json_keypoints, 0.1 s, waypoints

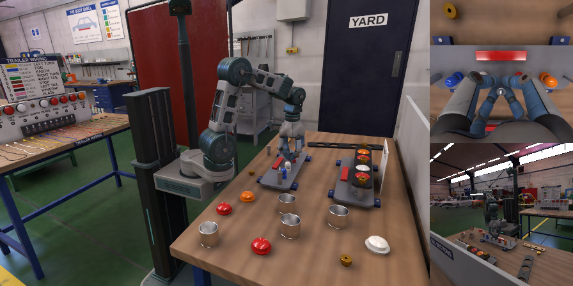R 414 212 75, 0 0 -100, 71 71 0, 11, tips 0 -15 156, 15 0 157, 0 15 156, -15 0 157. Base. Camera 642 -802 524, -48 80 -35, 87 49 -7
{"arm": {"points": [414.0, 212.3, 194.9, 403.0, 201.0, 74.9, 424.9, 222.7, 74.8], "thumb": [0.0, -15.1, 156.0], "index": [14.7, 0.0, 156.6], "middle": [0.0, 14.7, 156.4], "ring": [-15.0, 0.0, 156.5]}, "base": [0.0, 0.0, 0.000]}

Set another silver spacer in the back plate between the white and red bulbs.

{"arm": {"points": [414.0, 212.1, 180.3, 407.0, 204.9, 60.4, 421.1, 219.0, 60.3], "thumb": [0.0, -3.5, 150.0], "index": [-6.1, -1.0, 143.8], "middle": [0.0, -5.4, 144.4], "ring": [6.1, -1.0, 144.5]}, "base": [0.3, 0.0, 0.000]}
